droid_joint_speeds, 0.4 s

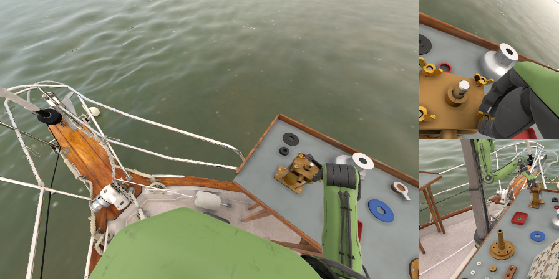R joints 2 28 120 -97 51, 450 -340 189, 0 0 -100, 70 -72 0, 8, tips 15 34 125, 24 57 125, 6 57 125, -10 43 56. Torso joints 920. Base. Camera 116 23 772, 52 19 -83, 34 -94 0

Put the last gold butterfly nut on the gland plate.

[0.00, 0.00, 0.00, 0.00, 0.00, 0.82, 0.002, -0.034, 0.006, 0.002, 0.025, 0.005, 0.001, 0.032, 0.009, 0.000, 0.000, 0.000, 0.000, 0.000, 0.000, 0.000]
